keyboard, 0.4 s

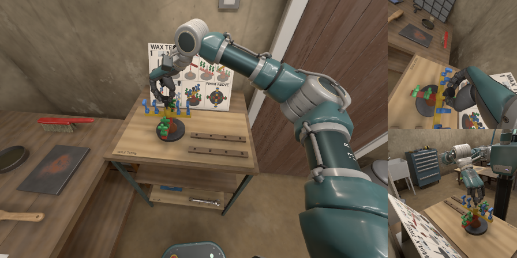R -105 315 428, 0 100 -2, -92 1 39, 22, tips 15 26 124, 24 62 125, 6 65 124, -10 43 56, -22 42 51. Camera 1371, 0 75 66, 100 0 0

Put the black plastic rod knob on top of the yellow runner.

> f13 x15 thumb 0 1 0 middle 0 -1 -1
